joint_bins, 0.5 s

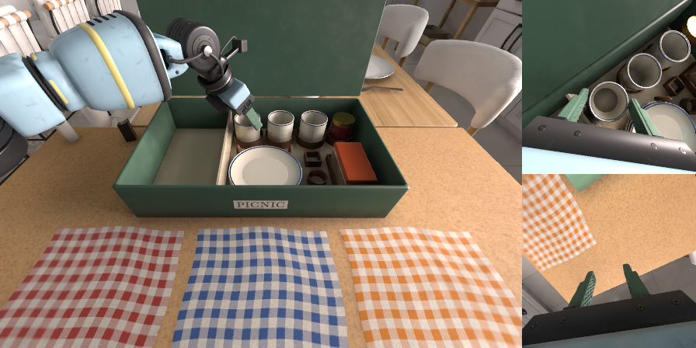R joints 141 73 -78 102 -80 113 -43, 467 -441 186, 1 0 -100, 96 -27 1, 50. L joints 132 17 -93 65 -83 62 -3, 710 35 81, 30 -38 -88, -77 -64 1, 72. Torso joints 243. Base. Head 0 48. Camera 242 0 391, 67 0 -74, 0 -100 0

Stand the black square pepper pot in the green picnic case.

128 128 128 128 128 128 128 115 151 136 137 138 134 151 143 166 128 128 128 128 128 128
